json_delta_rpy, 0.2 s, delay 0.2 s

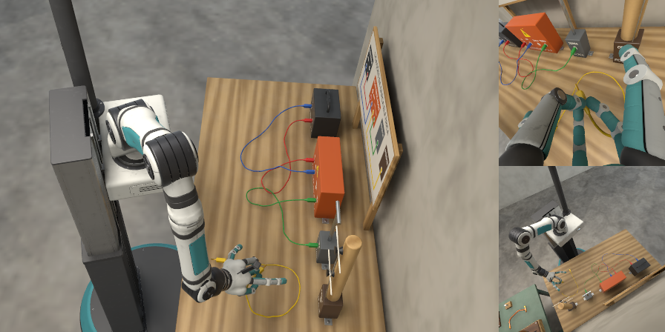R 343 -328 168, 72 31 -62, -46 -45 -76, 3, tips 0 -3 138, 89 -29 145, 12 6 142, -11 6 142, -89 -29 145. Base. Camera 85 -1006 1600, 18 59 -79, 97 -24 5

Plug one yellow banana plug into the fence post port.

{"arm": {"position": {"x": 12.8, "y": -7.3, "z": -7.1}, "rotation": {"roll": 2.3, "pitch": 0.2, "yaw": -7.3}, "grip": 0.00}}
